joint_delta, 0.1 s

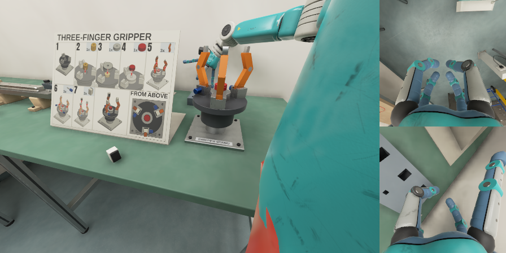R joints 21 79 -20 64 -74 56 -143, 505 -645 96, 58 20 -79, 44 -89 10, 23, tips 0 -18 123, 95 0 110, 0 18 123, -90 0 114. L joints 66 75 -44 99 -87 108 -98, 449 396 241, -1 4 -100, -73 -68 -2, 23, tips 0 18 123, 18 0 123, 0 -18 123, -18 0 123. Torso joints 493. Base. Head -53 33. Camera 130 -71 237, 50 -67 -55, -80 -60 0

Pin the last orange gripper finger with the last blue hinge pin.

R416536537555548455603501t500501500i501500499m500501500r496500496 L500500500500500500500501t500501500i501500500m500500500r500500500 B500500500 E500500
